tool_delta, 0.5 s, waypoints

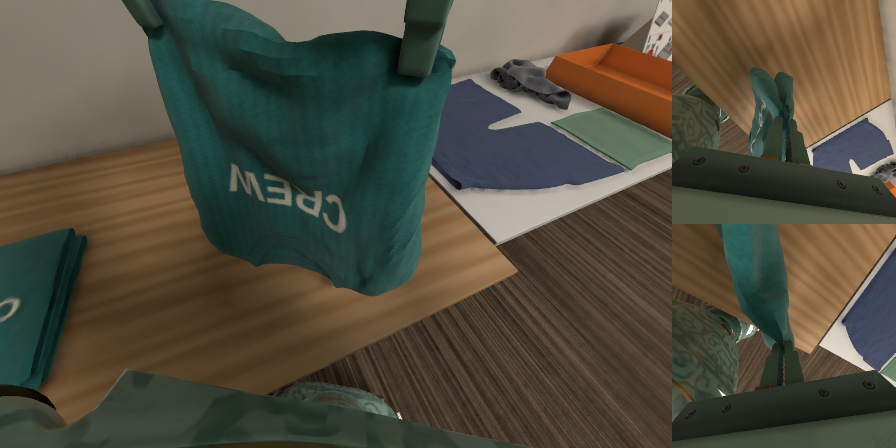R 53 52 175, 7 99 15, 38 -17 91, 5. L -157 48 263, 6 99 15, 38 -16 91, 6. Base. Head 9 54. Camera 448, 0 81 58, 100 0 0

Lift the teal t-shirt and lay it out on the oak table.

R595485511513494561495 L562602530513493560499
